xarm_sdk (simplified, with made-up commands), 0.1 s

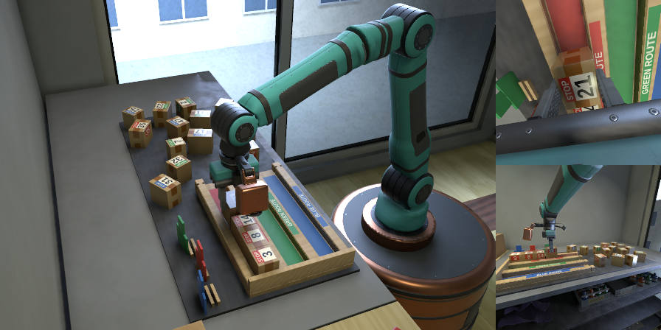R 661 374 94, 0 0 -100, -95 -33 0, 49. Camera 677 1324 852, -4 -83 -56, -100 5 0
arm.set_servo_cartesian([661.3, 373.9, 93.8, -179.9, -0.2, -71.0])
arm.set_gripper_position(382)

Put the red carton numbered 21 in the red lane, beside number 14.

arm.set_servo_cartesian([660.5, 377.9, 76.4, -179.9, -0.2, -70.9])
arm.set_gripper_position(360)
